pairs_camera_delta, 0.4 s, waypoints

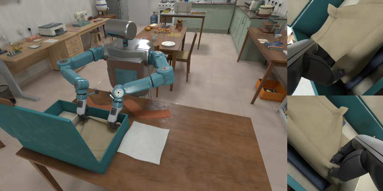R -365 141 1013, 7 65 76, -22 75 -62, 2, tips 11 38 124, 20 54 125, 3 56 125. L -168 176 959, 12 65 75, 38 -73 57, 1, tips 21 -41 123, 16 -58 125, 4 -55 124. Base. Camera 1592, -2 -80 -60

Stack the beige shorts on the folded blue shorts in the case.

R: position x=+0 y=+5 z=+9 rotation rx=+0.7 ry=+0.0 rz=+0.0 grip=-2 thumb thumb_x=+8 thumb_y=+32 thumb_z=-15 index index_x=+0 index_y=-19 index_z=-9 middle middle_x=+1 middle_y=-10 middle_z=-5 | L: position x=+2 y=+5 z=+9 rotation rx=+0.6 ry=+0.3 rz=-0.3 grip=-1 thumb thumb_x=-2 thumb_y=-26 thumb_z=-13 index index_x=+4 index_y=+20 index_z=-9 middle middle_x=+1 middle_y=+8 middle_z=-4 | base forward=+0 left=+0 turn_left=+0.0
